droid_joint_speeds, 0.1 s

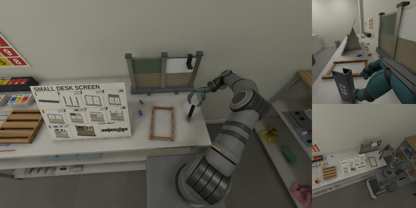R joints 45 63 29 63 18 96 -70, 440 -88 98, -64 37 -67, 50 87 0, 35, tips 13 16 104, 18 63 105, 4 63 105. Torso joints 581. Base. Camera 13 153 694, 59 -4 -81, -6 -100 0

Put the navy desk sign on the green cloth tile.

[0.06, -0.07, -0.02, 0.42, -0.03, -0.25, -0.14, 0.56, 0.000, 0.000, 0.000, 0.000, 0.000, 0.000, 0.000, 0.000, 0.000, 0.000, 0.000, 0.000, 0.00]
